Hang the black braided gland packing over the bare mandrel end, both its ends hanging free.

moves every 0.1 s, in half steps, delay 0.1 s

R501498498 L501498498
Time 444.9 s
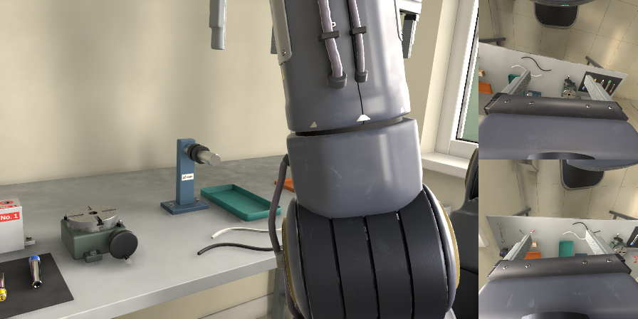C513 R574492459500600500425500434110e607449389 L504494409500600500425500434110e509451333

L502510507500498500500
L505528523500494500482
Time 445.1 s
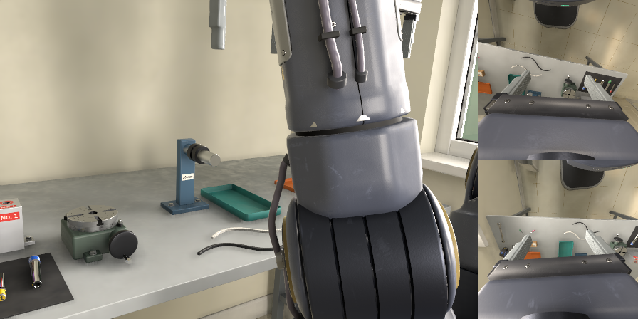C513 R574492459500600500425500434110e607449389 L504494410500600500425500433110e509451333

L507550542500490500500
L508568559500486500465
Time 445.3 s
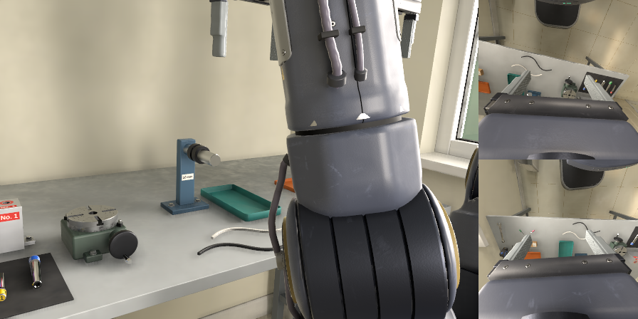C513 R574492459500600500425500434110e607449390 L505498413500600500427500432108e510452335

L509582568500484500500
L510588571502482501472
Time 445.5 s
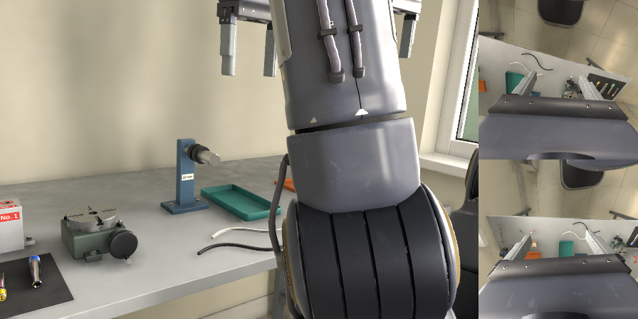C513 R574492459500600500425500434110e607449390 L505506419500600499431500428079e510452340

L509590568502482501500
L508588564502482501479
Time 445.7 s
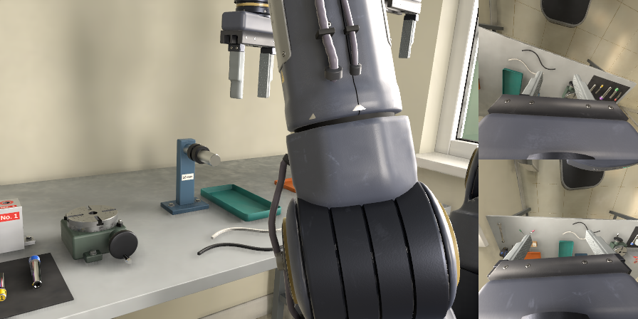C513 R574492459500600500425500434110e607449390 L506515427500600500436500424058e511454347

L509592562502484501500
L508592559502484501482
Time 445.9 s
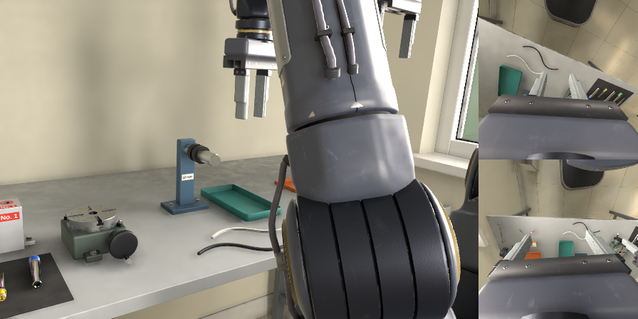C513 R574492459500600500425500434110e607449389 L507524434500600499440499420040e512456355

L508598558502482501500
L507600555502482501500
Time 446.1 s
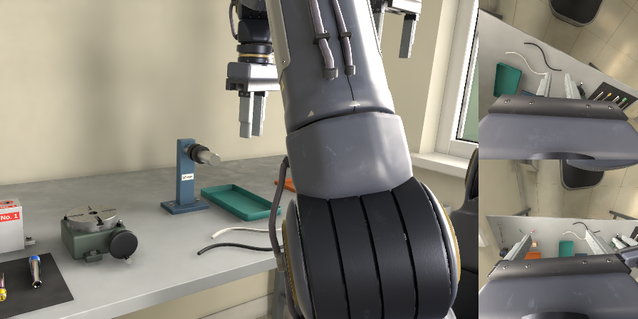C513 R574492459500600500425500434110e607449389 L508534440500600499445499416026e512459362

L507598549503482499500
L505600544503482499500
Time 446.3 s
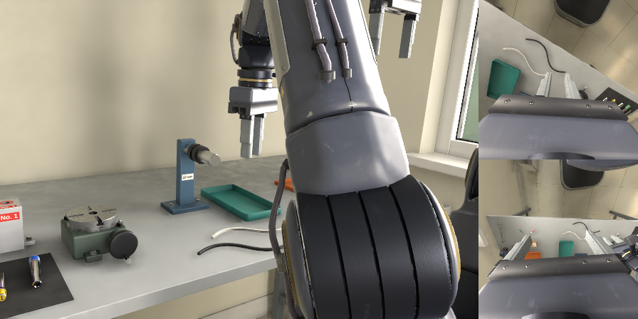C513 R574492459500600500425500434110e607449389 L509545446500600500451499413026e513463369

L505602537502484501500
L504608533500484500500
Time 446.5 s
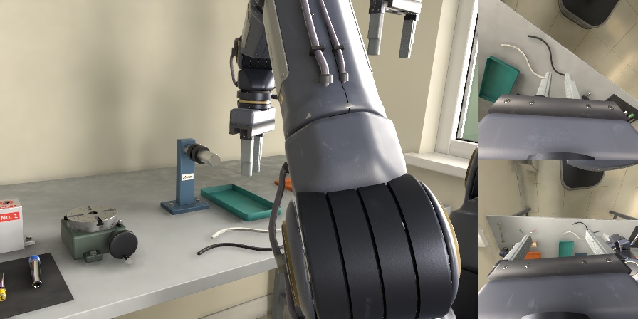C513 R574492459500600500425500434110e607449389 L509555450500600500456500410026e514467376

L504608527500484500500
L502606520502484501500
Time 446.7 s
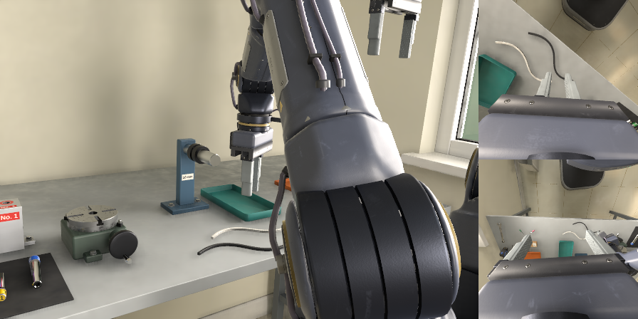C513 R574492459500600500425500434110e607449389 L510566454500600499461499408026e515472382

L501592511502488501500
L501570503
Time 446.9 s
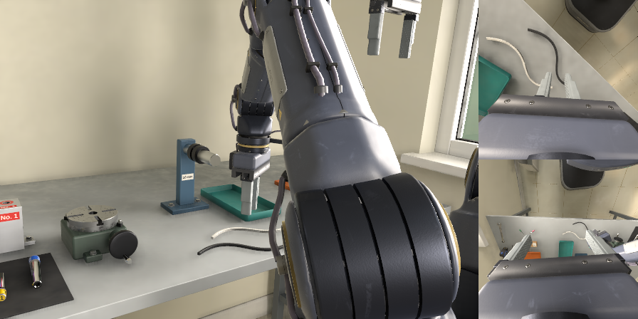C513 R574492459500600500425500434110e607449389 L510577456500600499467499406026e515478387

L500540500
L501516498
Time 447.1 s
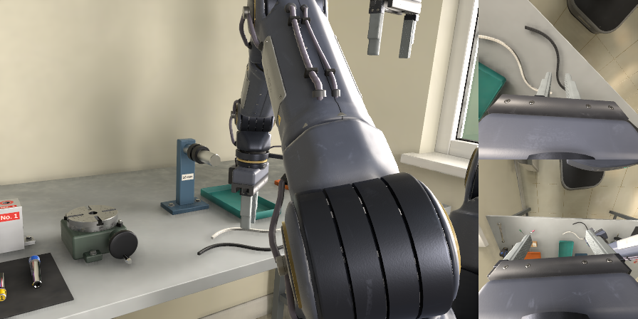C513 R574492459500600500425500434110e607449389 L510584456500600499468499405026e515482390

hold
hold
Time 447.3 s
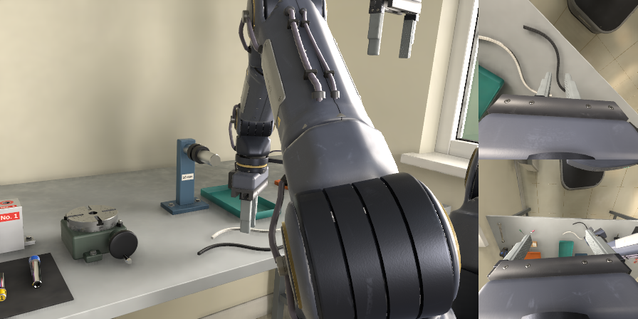C513 R574492459500600500425500434110e607449389 L510585456500600500468500405026e515483391

hold
L501498498500498500500
L501496496
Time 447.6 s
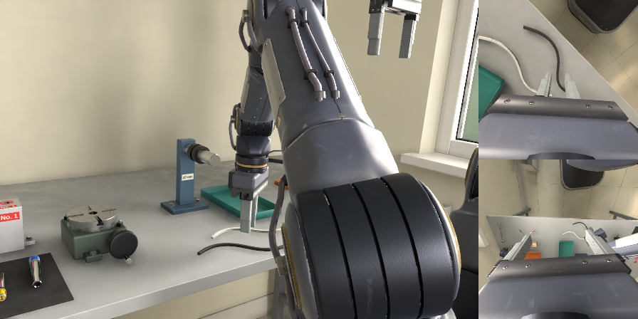C513 R574492459500600500425500434110e607449389 L510585456500600500468500405026e515483391

hold
hold
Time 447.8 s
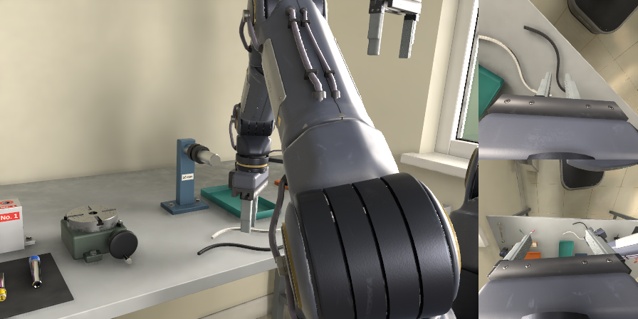C513 R574492459500600500425500434110e607449389 L510585456500600500469500405026e515483391

hold
L499514497
L498530499503502499500
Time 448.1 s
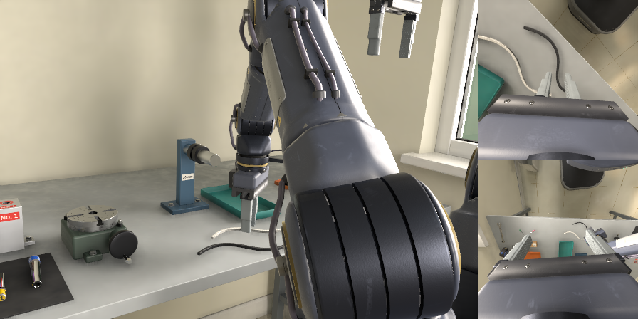C513 R574492459500600500425500434110e607449389 L510585456500600500469500405026e515482391

L498546499
L500546500
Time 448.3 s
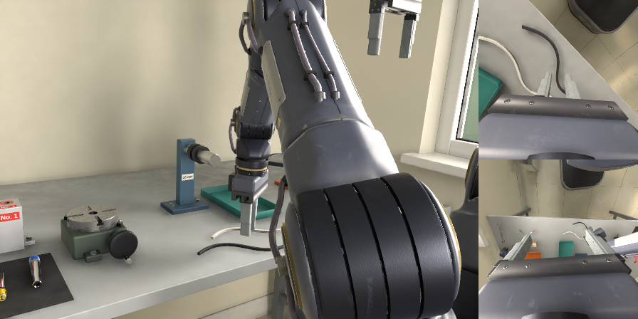C513 R574492459500600500425500434110e607449389 L510588456500600500468500405026e515484392

L501538498
L501524498
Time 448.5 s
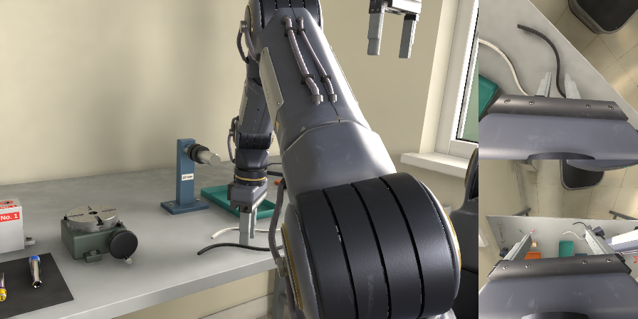C513 R574492459500600500425500434110e607449389 L510593456500600500468501405026e515486394

hold
L501502498
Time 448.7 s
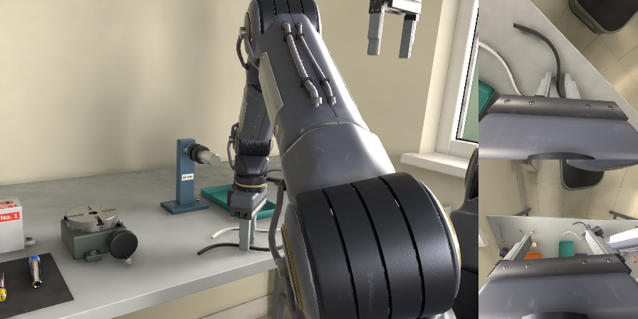C513 R574492459500600500425500434110e607449389 L510596456500600500468501405026e515488395

hold
L501500498500500500474
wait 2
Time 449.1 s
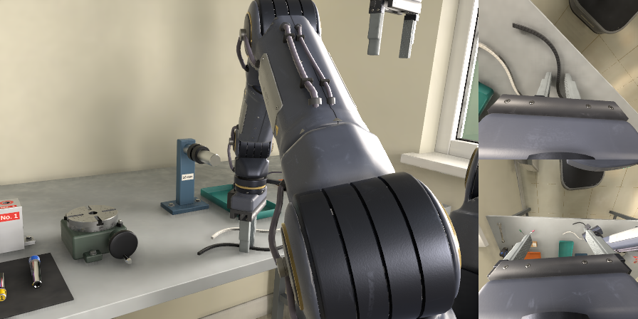C513 R574492459500600500425500434110e607449389 L510596456500600500468501405026e515488395

hold
hold
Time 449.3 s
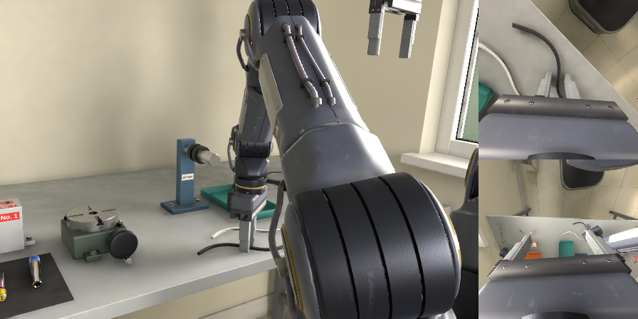C513 R574492459500600500425500434110e607449389 L510596456500600500468500405018e515488395

hold
hold
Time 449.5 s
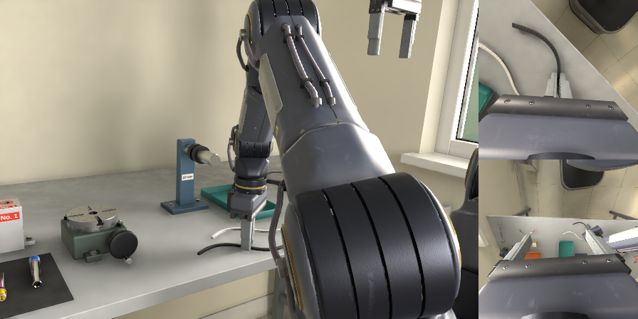C513 R574492459500600500425500434110e607449389 L510596456500600500468500405005e515488395

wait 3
L501486498
L500470500502496501500
L498450499504490501500
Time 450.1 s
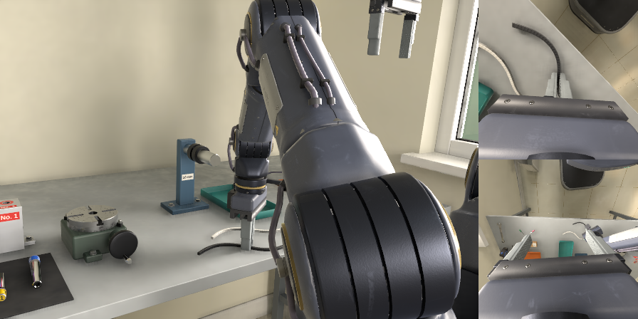C513 R574492459500600500425500434110e607449389 L510596456500600500468500405005e515488395

L498436499506482500500
L496428501508474501500
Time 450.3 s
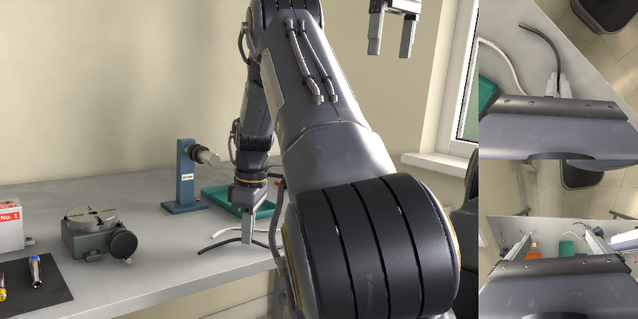C513 R574492459500600500425500434110e607449389 L510591457500600502471501404005e515485393

L494430504510468501500
L493428508512462502500
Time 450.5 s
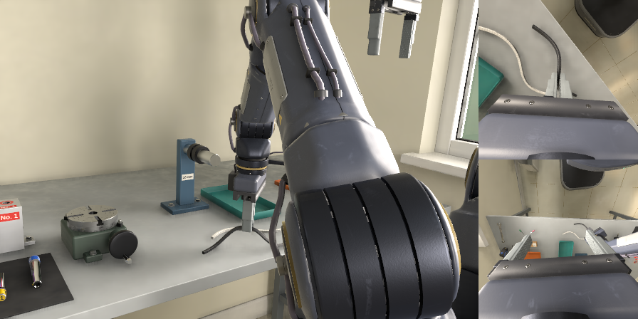C513 R574492459500600500425500434110e607449389 L509584457500600504479504402005e516481390

L492428512514462502500
L489430513514462502500
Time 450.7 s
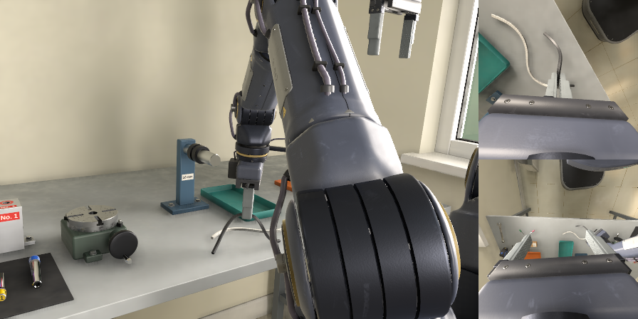C513 R574492459500600500425500434110e607449389 L509577458498600508492508401005e518477387

L486432516514462502500
L480434521514460502500
